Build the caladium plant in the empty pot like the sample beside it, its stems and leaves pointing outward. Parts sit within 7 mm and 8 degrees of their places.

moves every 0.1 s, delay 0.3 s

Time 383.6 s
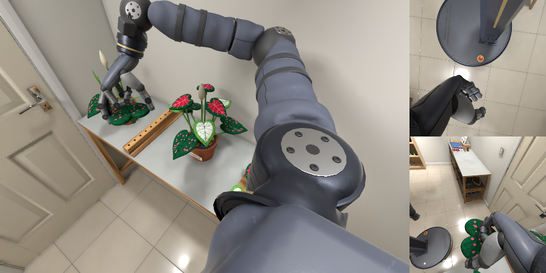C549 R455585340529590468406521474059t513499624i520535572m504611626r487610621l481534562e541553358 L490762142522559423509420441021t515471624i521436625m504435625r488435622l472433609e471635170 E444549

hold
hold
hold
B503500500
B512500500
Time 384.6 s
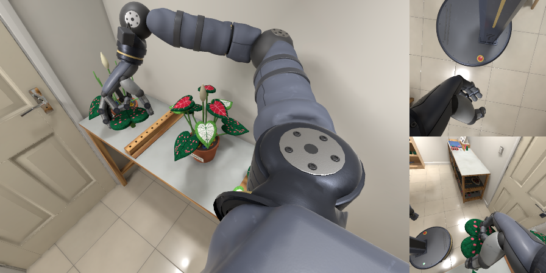C548 R453588340528590468406521474059t513499624i520535572m504611626r487610621l481534562e536554360 L488762143522560423509420441021t515471624i521436625m504435625r488435622l472433609e467635172 E444549

B562500496
B561500496
B556500497
B548500497
B538500497
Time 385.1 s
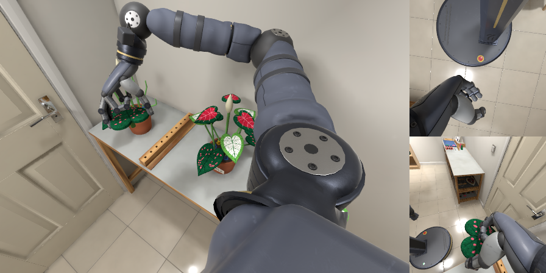C549 R454589340529590468406521474059t513499624i520535572m504611626r487610621l481534562e538554359 L490762142522559423509420441021t515471624i521436625m504435625r488435622l472433609e468635172 E444549

B526500498
B512500499
hold
hold
hold
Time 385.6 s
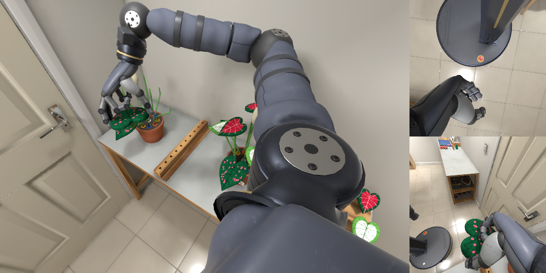C549 R454589340529590467406521474059t513499624i520535572m504611626r487610621l481534562e541554357 L490762141522559422509420441021t515471624i521436625m504435625r488435622l472433609e471635170 E444549

hold
hold
hold
hold
hold
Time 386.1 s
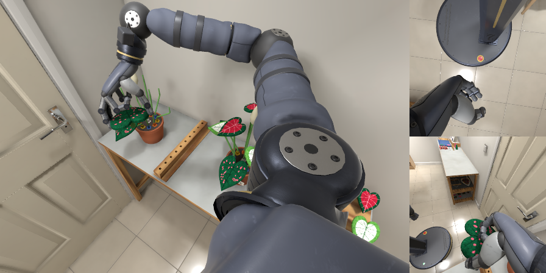C548 R454588340529590468406521474059t513499624i520535572m504611626r487610621l481534562e539554358 L489762142522559423509420441021t515471624i521436625m504435625r488435622l472433609e470635171 E444549

R500500504500505500500
R497503512500511500500
R495507524499518500500
R495510535499524500500
R496513543499527500500
